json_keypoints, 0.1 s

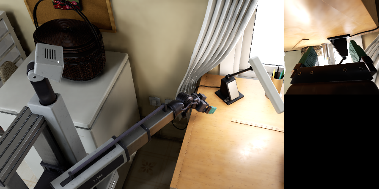R 480 659 824, 51 57 -65, -74 67 1, 94. Base. Camera 652 -482 2084, -30 64 -71, 94 31 -12
{"arm": {"points": [418.9, 590.8, 902.2, 522.0, 620.8, 824.1, 437.5, 697.1, 824.9]}, "base": [0.0, 0.0, 0.000]}

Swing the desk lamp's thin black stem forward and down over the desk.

{"done": true}
